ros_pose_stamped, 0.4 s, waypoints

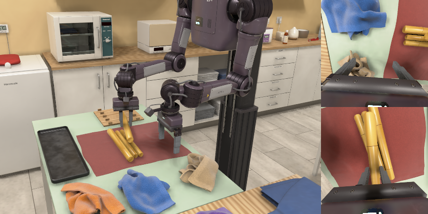R 469 -71 886, 0 0 -100, 97 -23 0, 29. L 409 223 921, 0 0 -100, 0 -100 0, 110. Base. Camera 905 1125 1482, -42 -83 -38, -90 45 2
right_pose: {position: {x: 0.4693, y: -0.0714, z: 0.8859}, orientation: {x: 0.784, y: 0.620, z: -0.001, w: 0.002}}
right_gripper: {position: 0.0291}
left_pose: {position: {x: 0.4087, y: 0.2235, z: 0.9215}, orientation: {x: 1.000, y: 0.000, z: -0.001, w: 0.000}}
left_gripper: {position: 0.1100}
base: {forward: 0.0000, left: 0.0000, turn_left: 0.000}

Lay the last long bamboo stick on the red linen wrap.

right_pose: {position: {x: 0.4781, y: -0.0227, z: 0.8774}, orientation: {x: 0.709, y: 0.705, z: -0.002, w: -0.002}}
right_gripper: {position: 0.0253}
left_pose: {position: {x: 0.4088, y: 0.2239, z: 0.9213}, orientation: {x: 1.000, y: 0.000, z: 0.000, w: 0.000}}
